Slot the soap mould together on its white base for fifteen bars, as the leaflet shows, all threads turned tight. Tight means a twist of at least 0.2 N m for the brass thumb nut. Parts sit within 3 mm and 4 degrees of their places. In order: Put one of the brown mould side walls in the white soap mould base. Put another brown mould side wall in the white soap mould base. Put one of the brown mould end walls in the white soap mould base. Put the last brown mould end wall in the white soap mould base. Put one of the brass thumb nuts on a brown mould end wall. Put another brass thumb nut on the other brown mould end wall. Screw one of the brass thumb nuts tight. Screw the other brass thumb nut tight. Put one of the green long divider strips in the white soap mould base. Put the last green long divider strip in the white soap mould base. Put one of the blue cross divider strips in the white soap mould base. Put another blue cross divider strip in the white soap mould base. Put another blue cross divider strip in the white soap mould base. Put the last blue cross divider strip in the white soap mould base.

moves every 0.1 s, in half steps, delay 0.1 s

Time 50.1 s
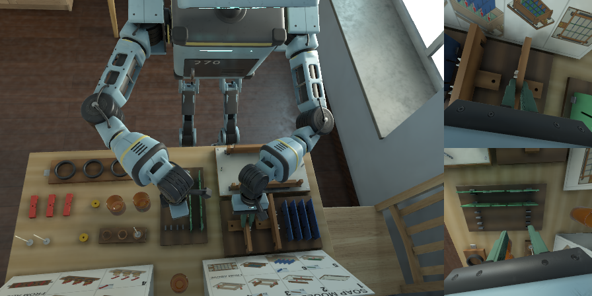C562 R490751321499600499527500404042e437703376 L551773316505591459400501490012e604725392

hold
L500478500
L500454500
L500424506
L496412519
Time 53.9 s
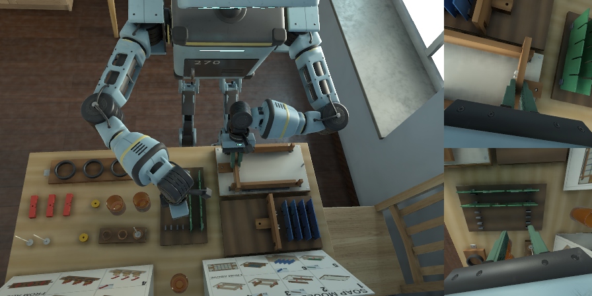C562 R490751321499600499527500404042e437703376 L542767367505591459400501490012e616721394

L500510500
L500510500
L500510500
L500512500
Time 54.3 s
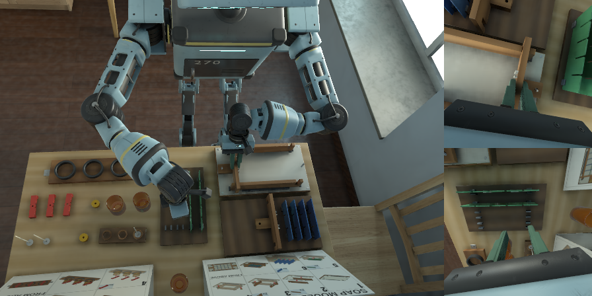C562 R490750321499600499527500404042e437703376 L542769367505591459400501490012e616722395

L500512500
L500510500
hold
hold
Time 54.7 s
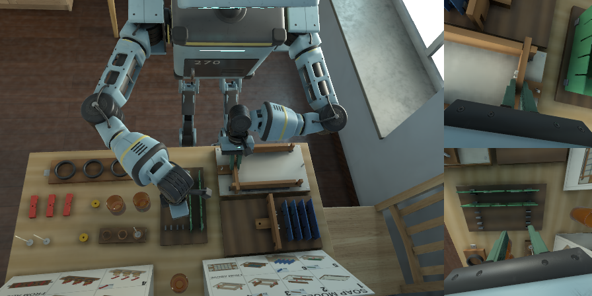C562 R490750321499600499527499404042e437703376 L542771367505591459400501490012e616723395

L500504500500500500516
hold
hold
L500500500
hold
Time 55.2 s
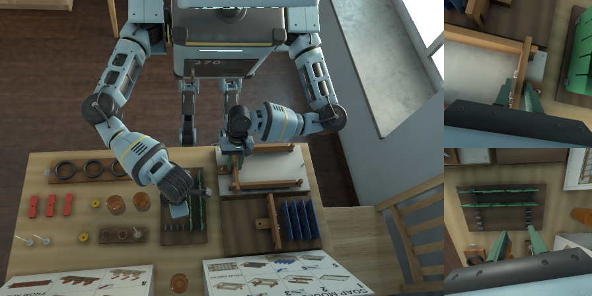C562 R490751321499600499527500404042e437703376 L542772367505591459400501490028e616723396

hold
hold
L499480510
L498458520
L497436527e497464486
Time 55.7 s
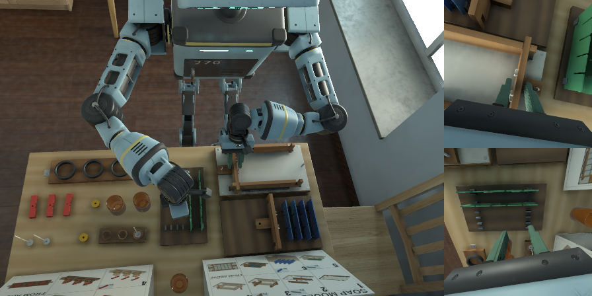C562 R490751321499600499527500404042e437703376 L542769369505591459400501490028e616723395

L498424528503500500500e499436477
L517432499507500501500e518436487
L538450462510500501500e537454504
L551476433510498501500e544472514
